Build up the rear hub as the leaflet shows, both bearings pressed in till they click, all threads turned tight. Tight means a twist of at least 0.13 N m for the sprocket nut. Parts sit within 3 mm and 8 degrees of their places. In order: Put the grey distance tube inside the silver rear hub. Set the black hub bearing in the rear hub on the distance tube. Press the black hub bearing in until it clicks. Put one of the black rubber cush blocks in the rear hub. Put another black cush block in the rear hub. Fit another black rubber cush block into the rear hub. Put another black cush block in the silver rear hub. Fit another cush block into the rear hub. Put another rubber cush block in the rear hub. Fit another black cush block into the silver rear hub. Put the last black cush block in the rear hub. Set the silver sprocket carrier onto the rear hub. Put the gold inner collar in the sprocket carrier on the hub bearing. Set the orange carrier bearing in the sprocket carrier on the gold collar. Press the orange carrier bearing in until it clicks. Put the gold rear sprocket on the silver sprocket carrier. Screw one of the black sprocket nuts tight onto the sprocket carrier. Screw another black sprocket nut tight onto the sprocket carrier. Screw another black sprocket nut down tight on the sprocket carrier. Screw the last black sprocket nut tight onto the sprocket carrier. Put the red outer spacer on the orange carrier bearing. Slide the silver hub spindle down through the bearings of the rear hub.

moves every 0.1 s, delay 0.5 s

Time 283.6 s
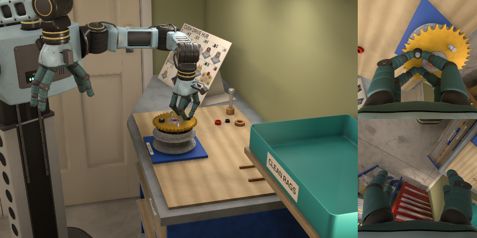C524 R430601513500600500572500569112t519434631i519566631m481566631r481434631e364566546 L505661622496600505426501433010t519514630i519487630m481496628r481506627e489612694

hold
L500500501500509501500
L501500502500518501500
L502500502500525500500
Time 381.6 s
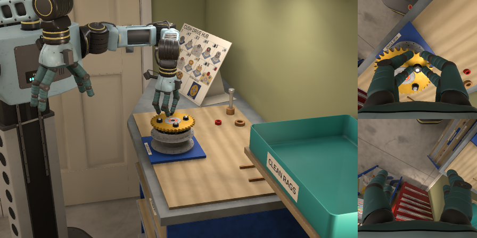C524 R430601513500600500572500569112t519434631i519566631m481566631r481434631e364566546 L489660629494600503553500585010t519513631i519487631m481485631r481516631e485612703

L511499500500579499500t500498500i500503499m500512495r500488496
L511499498500579499500t500504501i500495502m500504498r500496498
L510499495500579499500i500495502r500496499
L508499493500579499500t500503501
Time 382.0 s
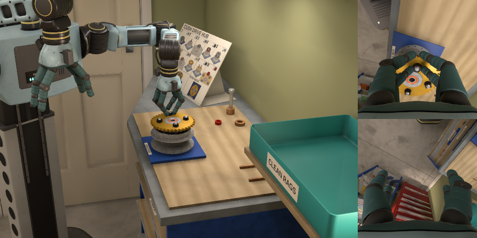C524 R430602512500600500572500569112t519434631i519566631m481566631r481434631e363566546 L491660631499600507598500522000t519508629i519495628m481486631r481515631e485612703

L506499492500579499500t500497500i500503499m500512496r500490497
L505499490500579499500t500493498i500510496m500518493r500485494
L502500489500579499500t500493497i500510495r500485493
L500499488500579499500i500507496
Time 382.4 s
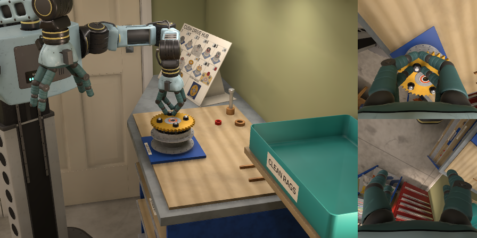C524 R430601512500600500572500569112t519434631i519566631m481566631r481434631e363566546 L494660630503600506587500450000t519510629i519494628m481484631r481515631e485611703

L497499489500579499500t500502501i500498501m500508498r500494498
L495499489499579500500t500504501i500495502m500505498r500497499e501498499
L493499491499579500500e501496498
L491500492499579500500t500501500i500499500m500508497r500494498
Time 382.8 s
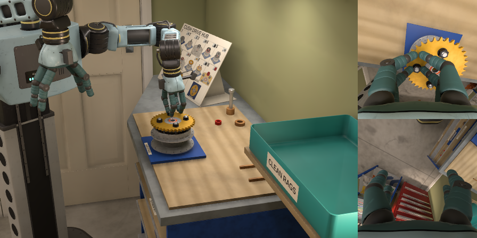C524 R430601512500600500572500569112t519434631i519566631m481566631r481434631e364566546 L497660628507600501520500402000t519508629i519495628m481485631r481514631e486612703

L490500494499579500500t500495498i500506497m500514495r500487495
L488499496500579500500t500493497i500510495m500517493r500484493
L488499499500579500500
L487499501500579500500t500498499i500503499m500511495r500488495
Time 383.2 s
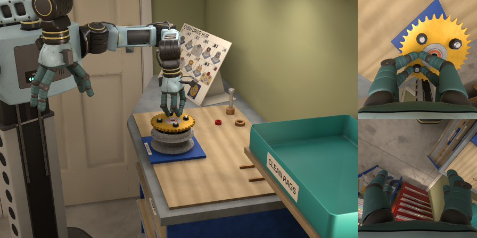C524 R430601513500600500572500569112t519434631i519566631m481566631r481434631e364566546 L496660624506600496440500420001t519510630i519493629m481485631r481515631e486612702

L488499504499579500500t500504502i500495503m500504499r500496499
L489499506499578500500
L491500507500573500500i500496502
L493500507500564500500t500497499i500503498m500510496r500489496
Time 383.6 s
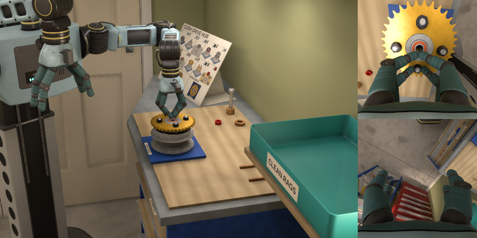C524 R430601512500600500572500569112t519434631i519566631m481566631r481434631e364567546 L493661622501600493400500491000t519508628i519496627m481487631r481515631e486612702

L495500505500544500500t500493497i500510495m500516493r500483493
L497500503500525500500t500493497i500510495
Lr500483493
Lt500502501i500498501m500506498r500492498
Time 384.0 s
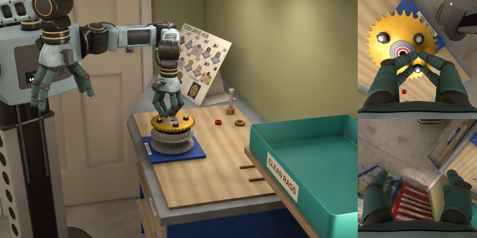C524 R430601512500600500572500569112t519434631i519566631m481566631r481434631e364567546 L489660623496600494427501568003t519511630i519492629m481486631r481516631e486612703

Lt500504502i500495502m500503499r500495499
Lt500503501
Lt500500499i500499500m500507497r500491497
Lt500495497i500507496m500513494r500485494
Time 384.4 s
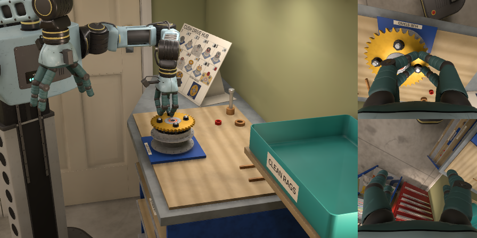C524 R430601513500600500572500569112t519434631i519566631m481566631r481434631e364567546 L488661625494600497465500594000t519508629i519496628m481487631r481516631e486612703

Lt500493497i500510495m500516493r500483493
Lm500515493
Lt500499500i500503499m500511495r500487495
Lt500504502i500495502m500503499r500495499
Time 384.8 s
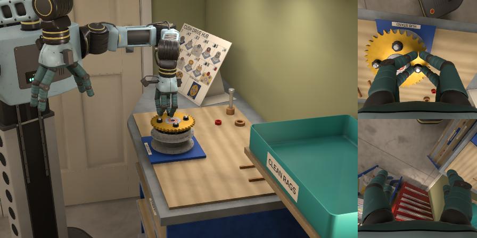C524 R430601513500600500572500569112t519434631i519566631m481566631r481434631e364567546 L488660625494600498467500595003t519511630i519492629m481486631r481516631e486612703

L499499500500499500500
L499498499500493500500t500505501i500493502m500501499r500497499
L500497498500484500500t500507501i500491502m500497500r500501500
L502497496500468500500t500508501i500489502m500494500r500504500
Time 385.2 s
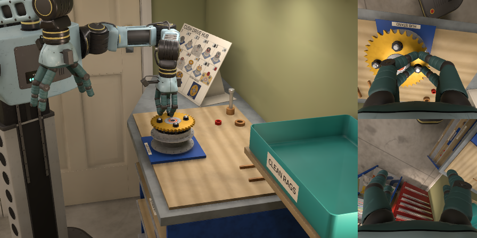C524 R430601513500600500572500569112t519434631i519566631m481566631r481434631e364567546 L488661625494600498467500594000t519509629i519495628m481487631r481516631e486612703

L503498494500451500500e501497499
L505499494499437500500t500504501r500503500
L507499494499428500500
L509499496499423500500
L510499497500421500500
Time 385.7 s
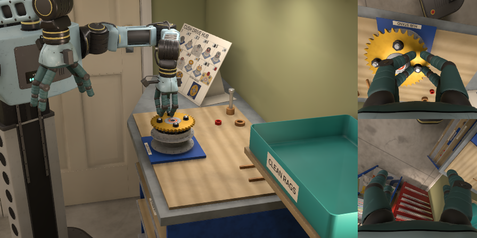C524 R430601513500600500572500569112t519434631i519566631m481566631r481434631e364567546 L488660625494600497458500591011t519515630i519487630m481485631r481517631e486612702

L510499500500420500500
L510499502500419500500
L510499505499419500500
L509499507499419500500
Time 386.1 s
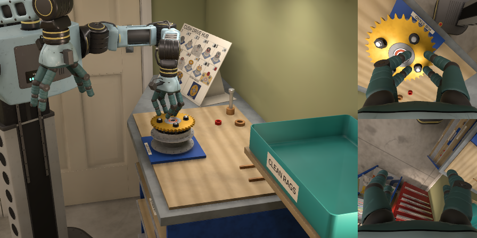C524 R430602512500600500572500569112t519434631i519566631m481566631r481434631e363566546 L490660623497600494412500547023t519520631i519481631m481480631r481520631e486611702

L507499509500419500500
L504499510500419500500e501497499
L502500511500419500500
L500499512500420499500
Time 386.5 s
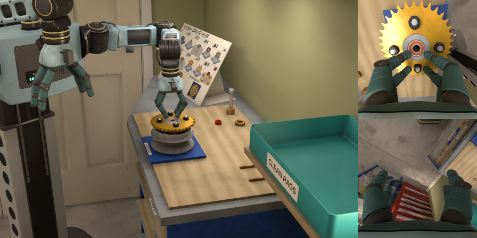C524 R430602512500600500572500569112t519434631i519566631m481566631r481434631e363566546 L494660623502600493407500464023t519520631i519481631m481480631r481520631e486612702

L497499512500420500500
L495499512500420500500
L493500510500419500500
L491499509500419500500
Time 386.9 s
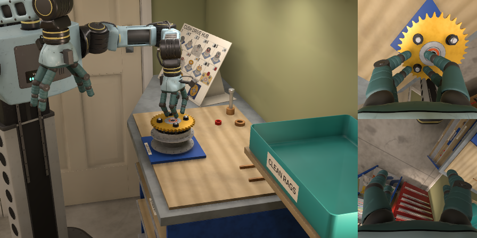C524 R430601512500600500572500569112t519434631i519566631m481566631r481434631e363566546 L497660626507600498478499402023t519520631i519481631m481480631r481520631e485611703

L489499507501419500500
L487500505501419501500
L487500502500419501500
L487499499500419500500e502497498
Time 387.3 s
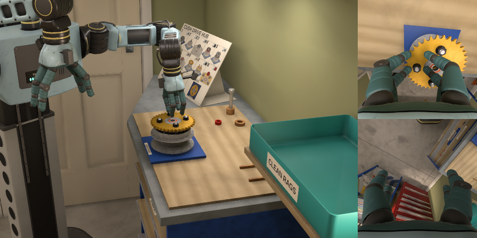C524 R430601512500600500572500569112t519434631i519566631m481566631r481434631e363566546 L496660629506600503550499414023t519520631i519481631m481480631r481520631e485611704

L488499497500419500500e501497497
L489499495500421500500
L490500494500426501500
L492502493500436501500
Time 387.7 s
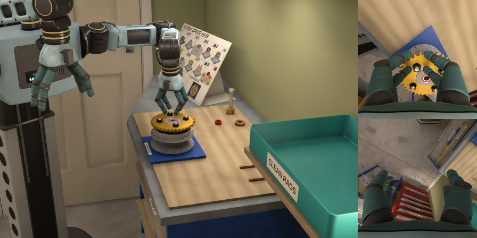C524 R430601512500600500572500569112t519434631i519566631m481566631r481434631e363566546 L493660631502600507598500482023t519520631i519481631m481480631r481520631e485612703

L494502495500455501500
hold
hold
hold
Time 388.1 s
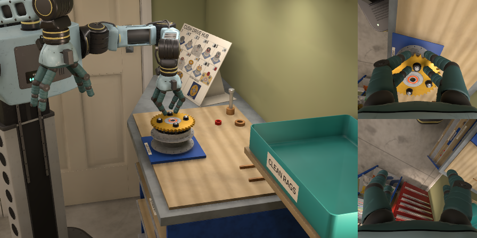C524 R430601512500600500572500569112t519434631i519566631m481566631r481434631e364566546 L489660630496600505571499570023t519520631i519481631m481480631r481520631e485611703

Lm500499501
hold
Lt500494500i500504500m500504501r500494500
hold
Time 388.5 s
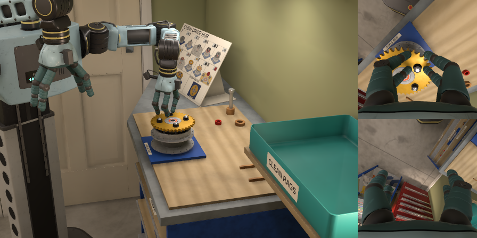C524 R430601513500600500572500569112t519434631i519566631m481566631r481434631e364566546 L488660629493600503540500591023t519520631i519481631m481480631r481520631e485612703

L499501500t500494500i500504500m500505500
Lt500494500i500504500m500506500r500494500
Li500504501m500506500r500499500
L499501500500505500500i500504501m500501500
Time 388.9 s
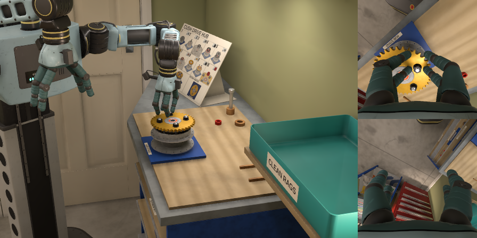C524 R430601513500600500572500569112t519434631i519566631m481566631r481434631e364566546 L488660629493600503539500592022t519519631i519481631m481482631r481520631e485612703

L500502502500513500500i500501500m500503499r500497499
L501502504500529500500t500495498i500506497m500510496r500489496
L503501506500545500500t500489495i500515492m500518492r500480492
L506501507500561500500t500484491i500522487m500526486r500472486
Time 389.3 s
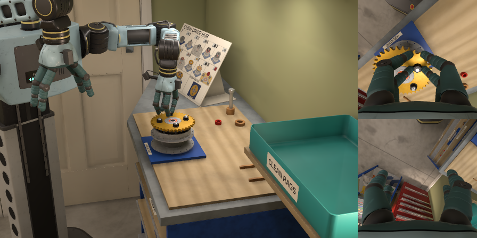C524 R430601513500600500572500569112t519434631i519566631m481566631r481434631e364566546 L488660628494600503539500592009t519511631i519486631m481485632r481516632e485612703

L508501507501573500500i500520488m500527485r500472485
L510501505501579500500t500494497i500510495m500519491r500480491
L511501503501582499500t500501500i500499500m500510496r500490496
L511501500501583499500t500504501i500495501m500506498r500495498
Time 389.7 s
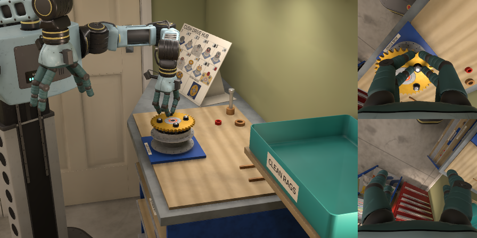C524 R430601513500600500572500569112t519434631i519566631m481566631r481434631e364566546 L489661629495600504565500576000t519505629i519493628m481487631r481515631e485612703

L511501498500583499500t500504501i500496501m500506498e501497498
L511501496501583499500
L510501494501583499500t500495498i500508497m500516494r500485494
L508501492501584499500t500488494i500518491m500525488r500475488
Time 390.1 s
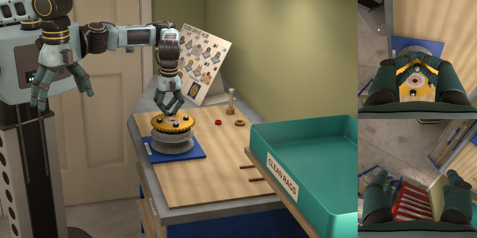C524 R430601512500600500572500569112t519434631i519566631m481566631r481434631e364566546 L492661631499600507599500514000t519505629i519493628m481486631r481514631e485612703

L506501490500584499500t500486493i500520489m500529485r500472486
L504501489500584499500t500491496i500514493m500525488r500477489
L501500488500583499500t500498499i500504498m500516493r500486494
L499500488500583499500t500504502i500494502m500507498r500496499
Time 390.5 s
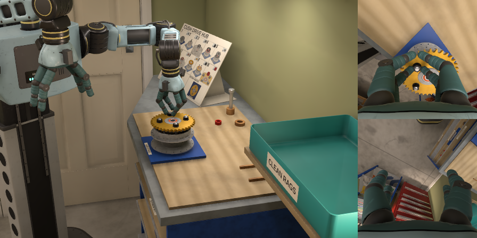C524 R430601512500600500572500569112t519434631i519566631m481566631r481434631e364566546 L495661630505600505574500433001t519508629i519491629m481485631r481514631e485611703

L496501488499583499500t500504502
L494501490499583499500m500507498
L491501491499583499500t500495498i500507497m500517494r500485494e500499501
L489501493499583500500t500488494i500518491m500526488r500476488e500499501
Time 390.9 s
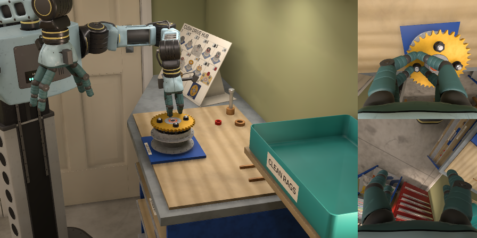C524 R430601513500600500572500569112t519434631i519566631m481566631r481434631e364566546 L496661626507600500495500400000t519505628i519494627m481486631r481513631e486612702

L488501496499582500500t500486492i500521489m500529485r500472485e500499500
L488501498500577500500t500492495i500513493m500525487r500476488e501499498
L489501499499567500500t500499499i500503499m500515494r500485494
L492501500499547500500t500505502i500494502m500506498r500495498
